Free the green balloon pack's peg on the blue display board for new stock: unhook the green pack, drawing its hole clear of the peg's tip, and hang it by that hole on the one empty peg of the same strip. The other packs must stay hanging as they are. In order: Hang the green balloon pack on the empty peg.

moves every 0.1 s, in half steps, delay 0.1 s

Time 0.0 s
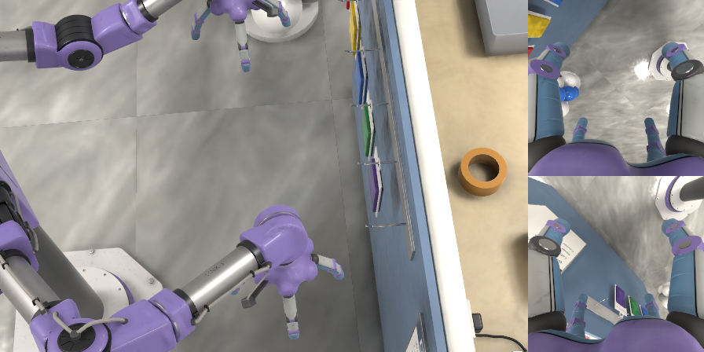C564 R483907382500600500487500599195t500390679i609500679m500609679r391500679 L457908542500600500513500401195t500610679i610500679m500390679r390500679

hold
Ri503500499r497500499
Ri513500494r487500494
Ri523500489r477500489
Ri526500486r474500486
Ri521500486r479500486
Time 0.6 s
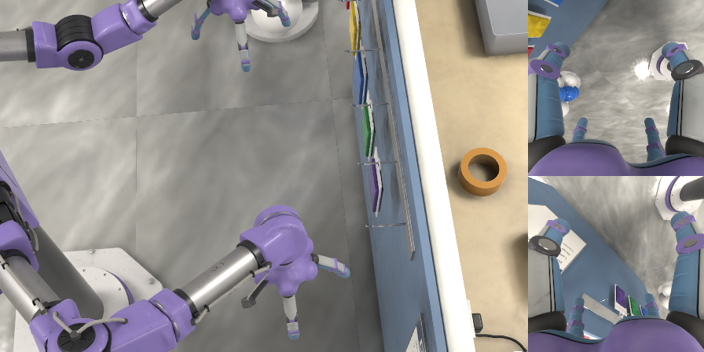C564 R483907381500600500487500599195t500390679i626500672m500609679r374500672 L457908542500600500513500401195t500610679i610500679m500390679r390500679

Ri514500489r486500489
Ri509500492r491500492
hold
Rt500501500m500499500
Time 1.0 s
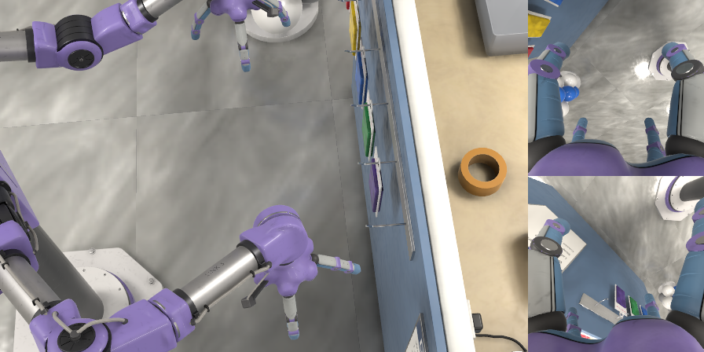C564 R483907381500600500487500599195t500390679i644500659m500609679r356500659 L457908542500600500513500401195t500610679i610500679m500390679r390500679

R500504503503500503500t500512500m500488500
R503512505509498505500
R505522512518498507500t500510500m500489500
R508530519528496510500t500506499m500490499
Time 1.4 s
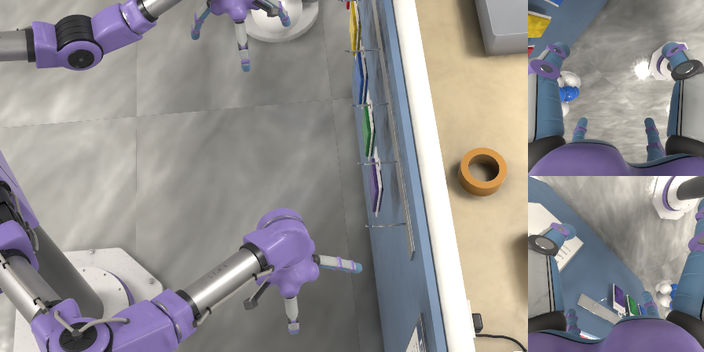C564 R484908382498600504486496599177t500402679i646500657m500598679r354500657 L457908542500600500513500401195t500610679i610500679m500390679r390500679

R514532530538496508500t500505500m500489500
R520534539546496504500t500506500m500489500
R523532545552496499500t500507500m500488500
R526530547555498493500t500508500m500489500
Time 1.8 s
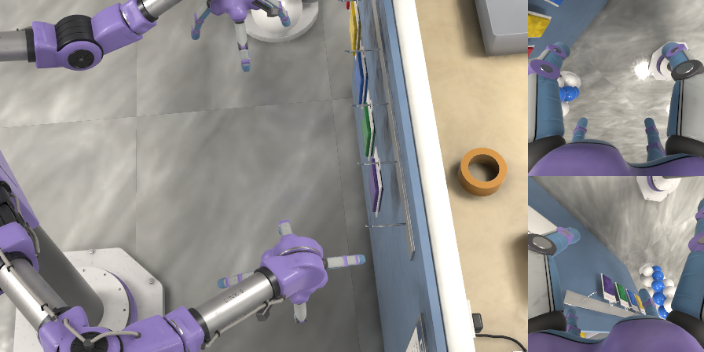C564 R486914389492596527484472595160t500408679i646500657m500587679r354500657 L457908542500600500513500401195t500610679i610500679m500390679r390500679

R526526550554500487500t500508500m500496500
R527522553555502483500t500508500m500495500
R523518550551504482500t500508500
R522516549547506484500t500501500m500499500
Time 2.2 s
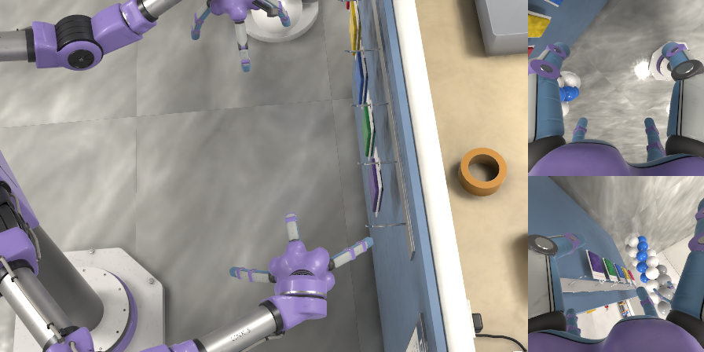C564 R491919400498579561480440577140t500418679i646500657m500578679r354500657 L457908542500600500513500401195t500610679i610500679m500390679r390500679

R519512546544508484500t500504500i497500503m500488499r503500503
R517510545540510483500t500502500i500500501m500499500r500500501
R515510541537512484500t500503500
R511510543537514484500t500502500
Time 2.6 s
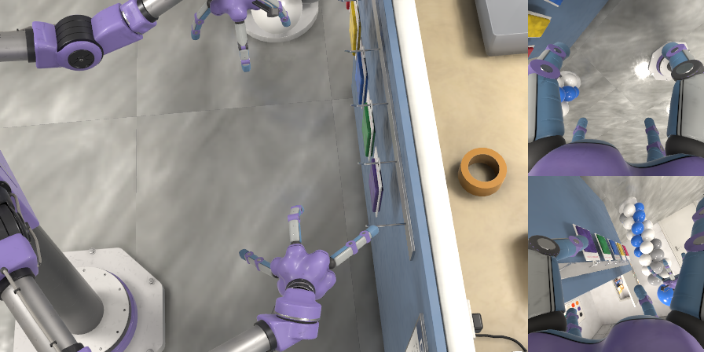C564 R495921410509557582475422557127t500423679i645500658m500570679r355500658 L457908542500600500513500401195t500610679i610500679m500390679r390500679

R510510547542518483500
R508512553544522484500i502500498r498500498
R504512555545526486500
R500512554544528487500
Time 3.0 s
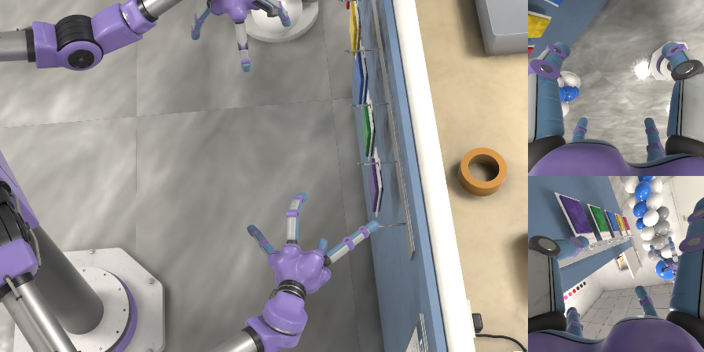C564 R498922421527526593471410534130t500425679i644500660m500574679r356500660 L457908542500600500513500401195t500610679i610500679m500390679r390500679

R497512552542530490500i503500497r497500497
R492514551539532496500
R489516548538534500500
R488520547537534505500
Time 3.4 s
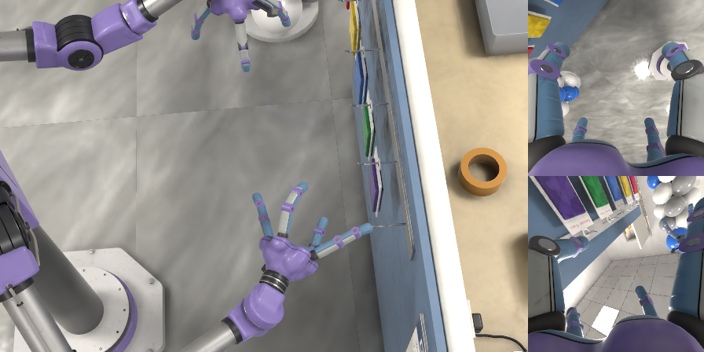C564 R498924431547498588472405513130t500425679i644500660m500574679r356500660 L457908542500600500513500401195t500610679i610500679m500390679r390500679

R485522547535532511500
R483526546534532515500
R482530544533530519500
R480536543535530524500
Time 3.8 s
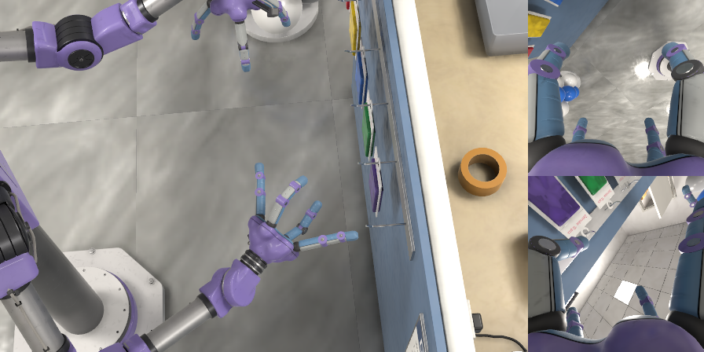C564 R496928439565483574479402496130t500425679i643500660m500574679r356500660 L457908542500600500513500401195t500610679i610500679m500390679r390500679

R482538544536526529500
R484540549536524532500
R488542550537520533500
R494542549539516534500
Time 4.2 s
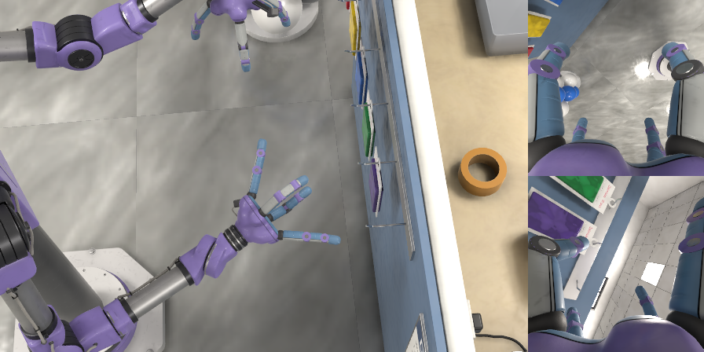C564 R493936448581481555495404474130t500425679i643500660m500574679r356500660 L457908542500600500513500401195t500610679i610500679m500390679r390500679

R501540550539512534500
R505540553540512533500
R513536557542510534500
R520536558542508534500
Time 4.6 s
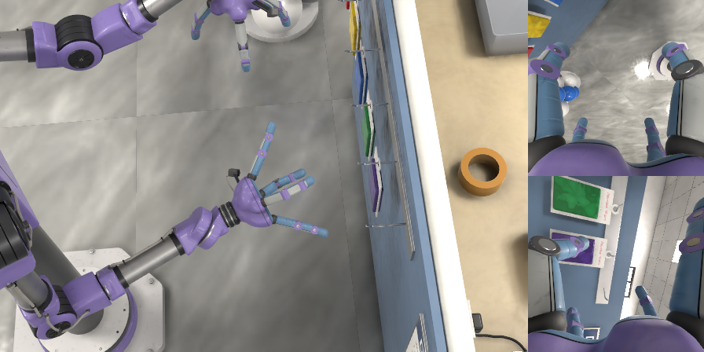C564 R493944458590488541513416447130t500425679i643500660m500574679r356500660 L457908542500600500513500401195t500610679i610500679m500390679r390500679

R527532561542508534500
R534532566542506534500
R540528571541504536500
R544526572541504536500
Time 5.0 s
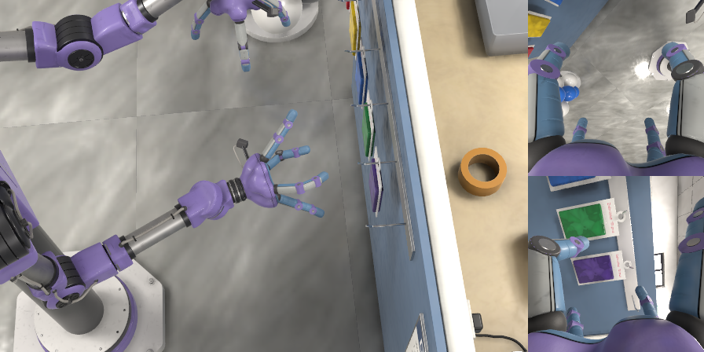C564 R498951470594499534527442423130t500425679i643500660m500574679r356500660 L457908542500600500513500401195t500610679i610500679m500390679r390500679

R548518578541502536500
R552510581538500536500
R553502577535498533500
R547496569530498530500
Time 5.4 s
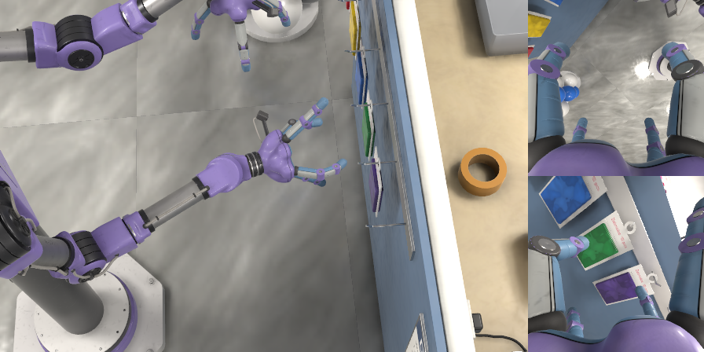C564 R508955486593512534536474410130t500425679i643500660m500574679r356500660 L457908542500600500513500401195t500610679i610500679m500390679r390500679

R538492554524498525500
R526490537516498515500
R515494520508498509500
R506498508503498505500
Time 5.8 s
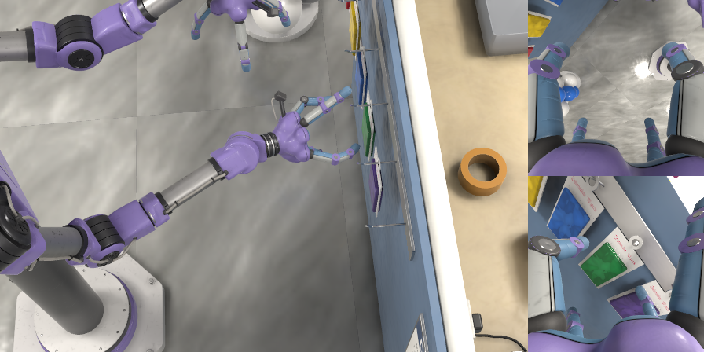C564 R517954499590521538539498408130t500425679i643500660m500574679r356500660 L457908542500600500513500401195t500610679i610500679m500390679r390500679

R505500504
hold
hold
hold
R506500502500506500500
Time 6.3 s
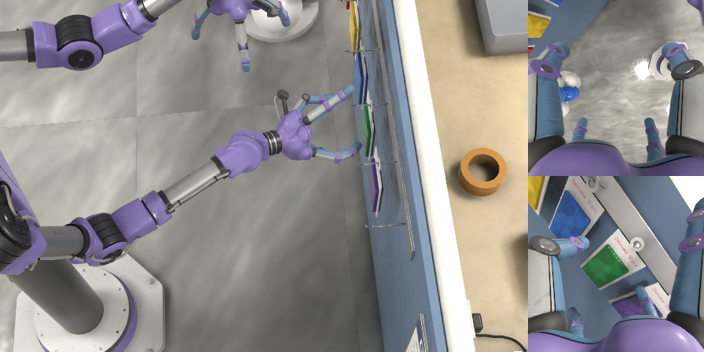C564 R517954500589523539540500408130t500425679i643500660m500574679r356500660 L457908542500600500513500401195t500610679i610500679m500390679r390500679

R515500507500510500500
R523500513500516500500
R530500517500522500500
R536498519500526500500
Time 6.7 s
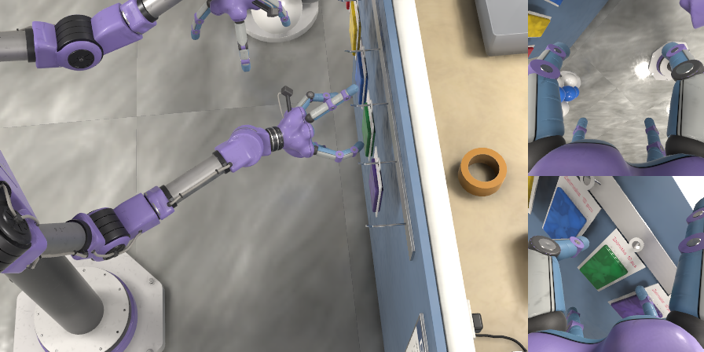C564 R520954501591523535536500407130t500425679i643500660m500574679r356500660 L457908542500600500513500401195t500610679i610500679m500390679r390500679

R542498519500528500500
R543498517500528500500
R540498514500524500500
R531496510500518500500
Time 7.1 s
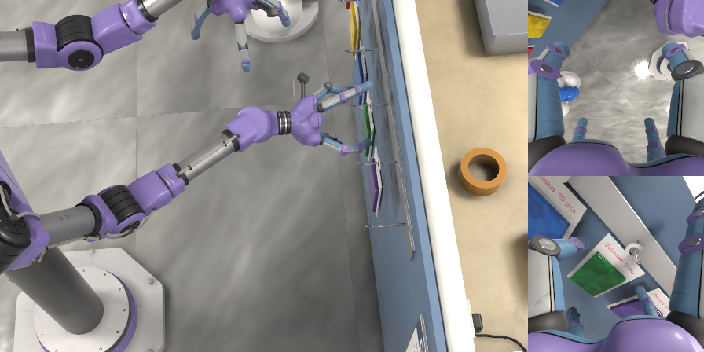C564 R529954504596522515516500401130t500425679i643500660m500574679r356500660 L457908542500600500513500401195t500610679i610500679m500390679r390500679

R523498503500512503500
R513500503500508503500
R507500501
hold
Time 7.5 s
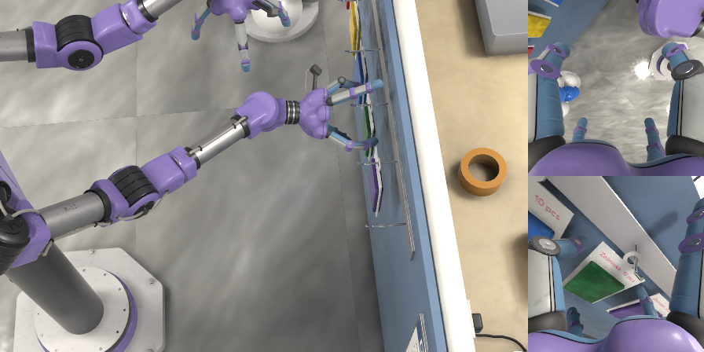C564 R534953505597522506507500400130t500425679i643500660m500574679r356500660 L457908542500600500513500401195t500610679i610500679m500390679r390500679

R500500500500500500500
hold
hold
hold
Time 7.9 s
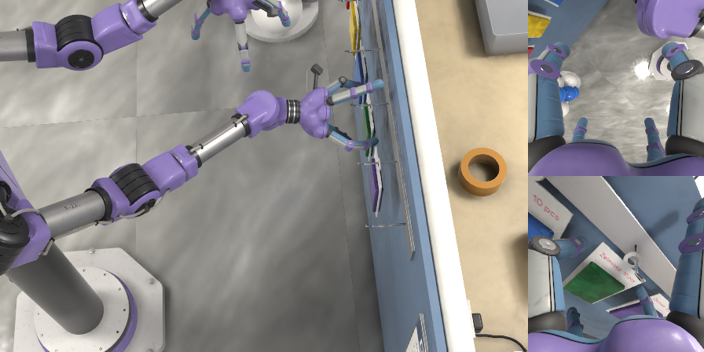C564 R534953505597522505506500400130t500425679i643500660m500574679r356500660 L457908542500600500513500401195t500610679i610500679m500390679r390500679

Rt500511500i503500498m500489500r498500498
Rt500512500m500488500
Rt500512500m500488500
Rt500512500m500488500r497500497
Rt500504500m500497500
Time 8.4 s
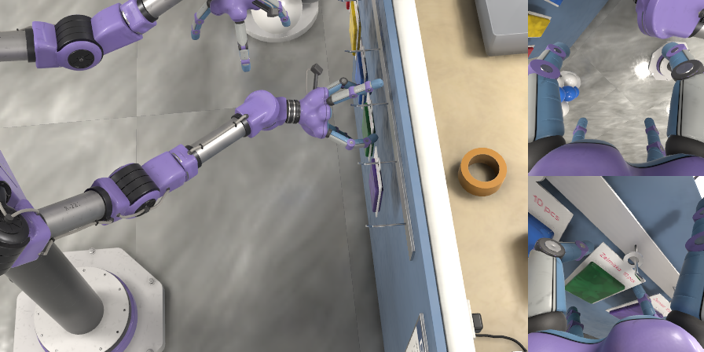C564 R534953505597523506506500400108t500436679i645500658m500564679r358500661 L457908542500600500513500401195t500610679i610500679m500390679r390500679

Rt500502499i499500501m500495499r497500497
R498500499t500505498i494500505m500489497r501500500
Rt500508498i492500506m500486497r505500504
Rt500509498i492500506m500488498r507500505
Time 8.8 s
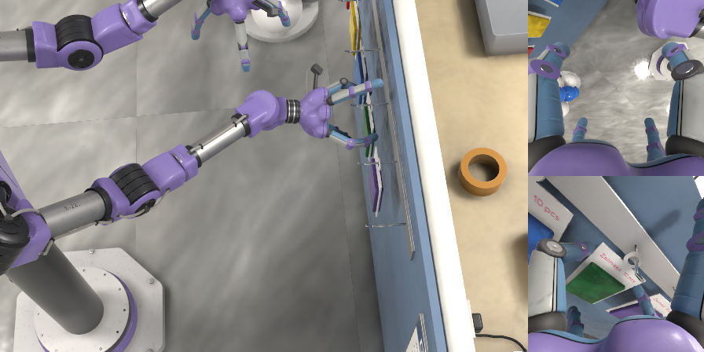C564 R534953505597523505506500400106t500437679i644500659m500563679r359500662 L457908542500600500513500401195t500610679i610500679m500390679r390500679

Rt500510498i492500506m500487498r505500504
Ri492500505r503500502
R497498500500496500500i492500505r501500500
R487492500500492500500i492500505r501500501
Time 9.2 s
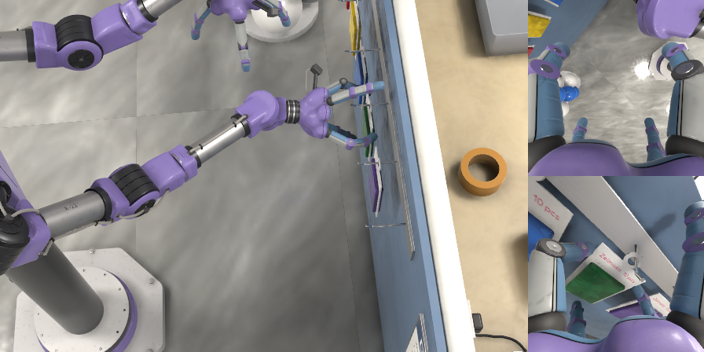C564 R534953505597523506506500400105t500438679i634500667m500562679r369500670 L457908542500600500513500401195t500610679i610500679m500390679r390500679

R475492495500484500500i493500504r504500502
R464492494500476500500i493500504r506500503
R459492490500472500500i493500504r504500502
R458490491501472498500i494500503r505500503
